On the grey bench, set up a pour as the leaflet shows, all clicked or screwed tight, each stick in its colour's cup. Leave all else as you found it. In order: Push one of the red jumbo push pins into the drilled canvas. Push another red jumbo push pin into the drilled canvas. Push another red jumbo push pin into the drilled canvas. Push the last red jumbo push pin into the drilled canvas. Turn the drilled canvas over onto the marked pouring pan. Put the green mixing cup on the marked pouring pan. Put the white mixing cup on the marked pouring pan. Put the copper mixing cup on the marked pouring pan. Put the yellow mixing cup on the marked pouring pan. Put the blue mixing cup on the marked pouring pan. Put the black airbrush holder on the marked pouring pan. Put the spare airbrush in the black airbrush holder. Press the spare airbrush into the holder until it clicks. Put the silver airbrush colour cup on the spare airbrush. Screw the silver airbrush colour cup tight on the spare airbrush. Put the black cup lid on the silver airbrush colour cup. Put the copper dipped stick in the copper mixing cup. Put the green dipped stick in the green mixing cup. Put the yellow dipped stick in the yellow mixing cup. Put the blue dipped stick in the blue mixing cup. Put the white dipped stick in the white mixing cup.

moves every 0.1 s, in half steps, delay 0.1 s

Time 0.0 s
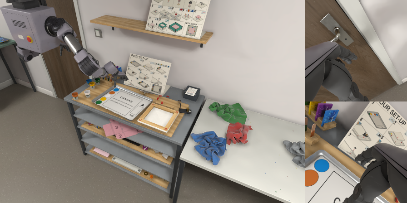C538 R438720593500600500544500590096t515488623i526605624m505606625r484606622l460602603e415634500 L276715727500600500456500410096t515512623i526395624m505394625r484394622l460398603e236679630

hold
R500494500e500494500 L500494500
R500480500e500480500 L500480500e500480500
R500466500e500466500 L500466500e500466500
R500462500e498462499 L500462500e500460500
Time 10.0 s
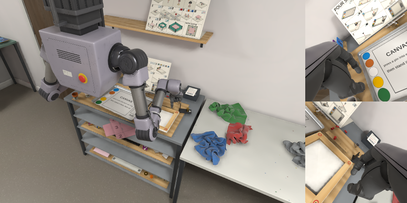C538 R542704499499599489526510596009t515530625i522563625m505544574r489540566l473538559e501675413 L400694569496600493457492410010t515471624i522436625m505456575r489460566l473463560e353672485

R452564518495462497500
R453564516495462497500
R451566515495464497500
R452566518495464497500
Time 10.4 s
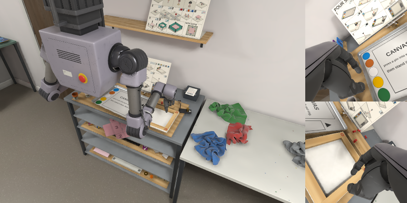C538 R532717503504599485501515599009t515530625i522563625m505544574r489540566l473538559e489678420 L400694569496600493457492410010t515471624i522436625m505456575r489460566l473463560e353672485

R456560516495466497500
R461552514494470499500
R465548511496474500500
R472538510498478499500
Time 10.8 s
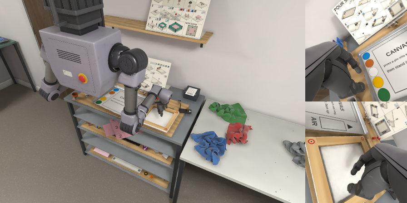C538 R523729506509598483477519596009t515530625i522563625m505544574r489540566l473538559e480678427 L400694569497600493457492410010t515471624i522436625m505456575r489460566l473463560e353672485

R484522505498488499500
hold
R500500500500500500500
hold
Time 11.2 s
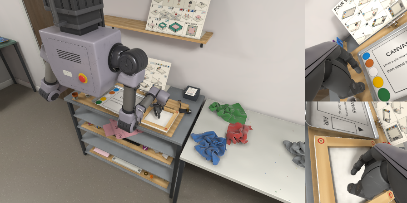C538 R519735507511598482468521592009t515530625i522563625m505544574r489540566l473538559e478678430 L400694569497600493457492410010t515471624i522436625m505456575r489460566l473463560e353671485

R500504500
R500520500
R498538499
R498546499
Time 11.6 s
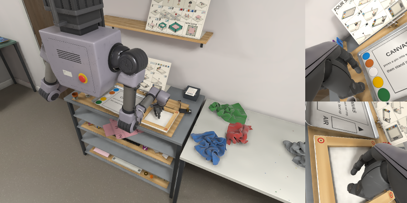C538 R520737507511598482468520593009t515530625i522563625m505544574r489540566l473538559e478678430 L400694569497600493457492410010t515471624i522436625m505456575r489460566l473463560e353671485

R496544498
R499538497
R497528496
R497516492
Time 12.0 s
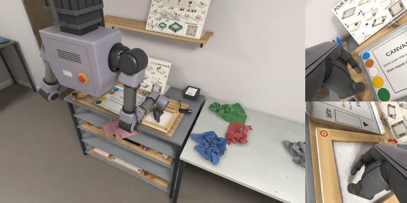C538 R519745507511598482468520593009t515530625i522563625m505544574r489540566l473538559e479678430 L400694569497600493457492410010t515471624i522436625m505456575r489460566l473463560e353671485

R497506485
R497504476
R497504471i500502501
R495504470
